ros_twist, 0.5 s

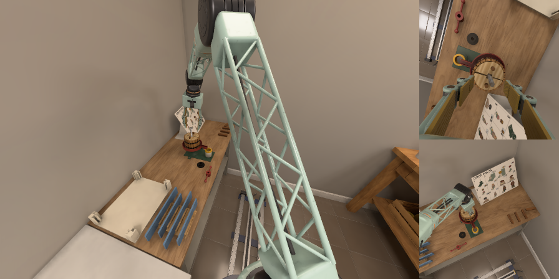R 946 -8 1087, 12 7 -99, 44 89 11, 82. Base. Head -20 36. Camera 62 180 1601, 76 -28 -58, -34 -94 0

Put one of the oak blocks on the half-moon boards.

twist: {linear: {x: 0.098, y: -0.182, z: 0.025}, angular: {x: 0.21, y: -0.58, z: -0.10}}
gripper: {position: 0.121}
cmd_vel: {linear: {x: 0.000, y: 0.000}, angular: {z: 0.000}}
head: {pan: 0.00, tilt: 0.00}
